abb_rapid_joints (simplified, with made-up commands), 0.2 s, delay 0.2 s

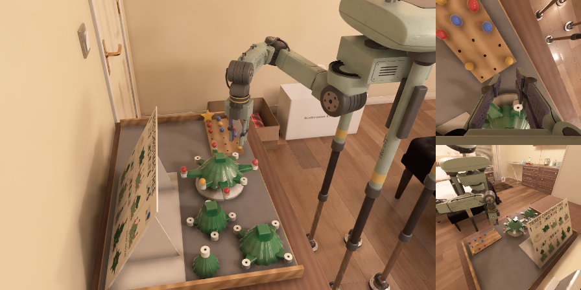R joints 71 96 -75 131 105 -97 5, 574 -30 92, 1 0 -100, -84 55 0, 30. Torso joints 598. Base. Camera 798 901 756, -13 -80 -59, -99 16 0
MoveAbsJ [71.4,96.4,-75.0,131.0,104.6,-96.6,4.5], v10, fine, tool0;
g_MoveTo 29.5;
Set_torso [597.9];
Set_base [0.0,0.0,0.0];

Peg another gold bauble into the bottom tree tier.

MoveAbsJ [75.8,92.8,-80.0,134.5,99.2,-95.2,-0.1], v150, fine, tool0;
Set_base [-0.2,-0.2,0.0];
